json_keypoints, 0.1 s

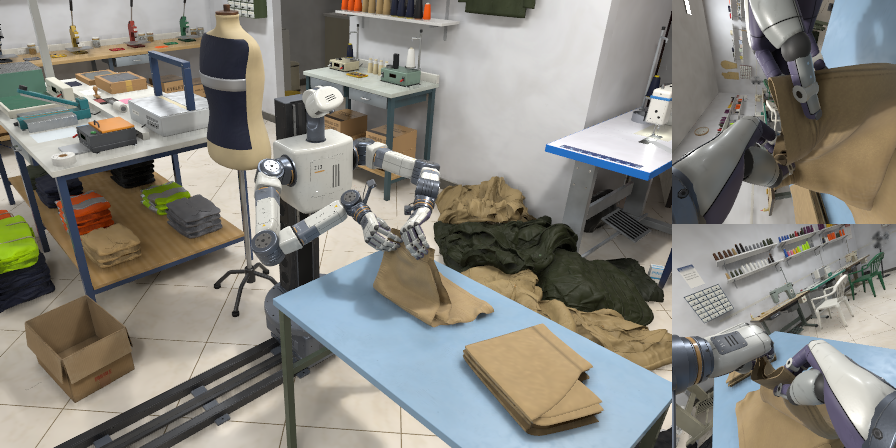R 653 -92 901, 77 49 -41, 59 -80 14, 1, tips 14 38 126, 23 53 126, 4 55 127, -13 48 122, -28 49 109. L 757 -93 902, 70 -13 -70, 5 99 -13, 1, tips 16 -38 124, 22 -55 126, 4 -54 126, -12 -48 122, -28 -49 109. Base. Camera 1748 -1101 1725, -73 51 -46, 58 82 0
{"right": {"points": [561.1, -150.9, 950.2, 646.8, -83.4, 899.0, 659.2, -100.1, 902.0], "thumb": [13.7, 37.9, 126.0], "index": [22.6, 53.0, 126.5], "middle": [4.0, 54.8, 127.3], "ring": [-13.0, 47.8, 122.3], "little": [-28.0, 48.9, 108.7]}, "left": {"points": [673.2, -77.8, 986.6, 757.5, -82.4, 900.6, 756.5, -103.6, 903.4], "thumb": [16.5, -37.8, 124.0], "index": [21.6, -54.9, 125.9], "middle": [3.8, -53.7, 125.6], "ring": [-12.4, -47.7, 121.8], "little": [-27.5, -48.8, 109.5]}, "base": [0.0, 0.0, 0.000]}

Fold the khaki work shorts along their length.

{"right": {"points": [562.9, -133.1, 952.7, 648.5, -68.2, 898.2, 660.4, -83.8, 902.0], "thumb": [19.8, 79.7, 104.5], "index": [18.4, 30.0, 115.4], "middle": [4.9, 40.7, 119.8], "ring": [-12.9, 47.5, 122.0], "little": [-27.5, 49.3, 108.7]}, "left": {"points": [675.0, -60.1, 985.1, 759.1, -69.0, 899.3, 758.3, -88.6, 902.9], "thumb": [16.3, -52.0, 118.7], "index": [20.6, -44.0, 121.8], "middle": [4.1, -48.3, 123.0], "ring": [-12.2, -48.1, 121.6], "little": [-27.6, -49.2, 109.4]}, "base": [-0.1, 0.1, 0.000]}
